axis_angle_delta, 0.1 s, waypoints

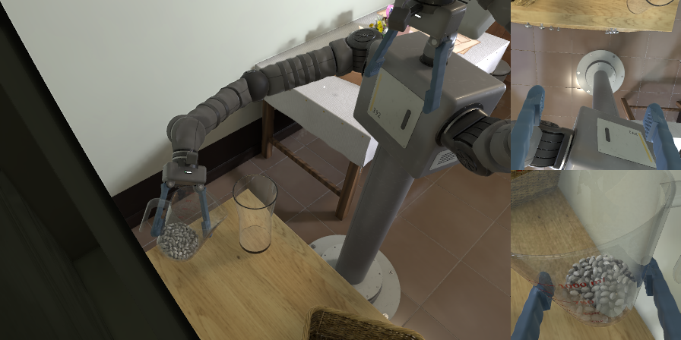R 743 88 168, 33 82 -47, 89 -11 44, 110. L 297 167 500, 0 0 -100, 19 -98 0, 124. Camera 767 577 877, -27 -63 -73, -92 39 0

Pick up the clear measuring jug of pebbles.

right position: 0.1 -2.1 2.9; rotation: -0.15 -0.91 0.40 11.3; gripper: 10.1
left position: 0.0 0.0 0.0
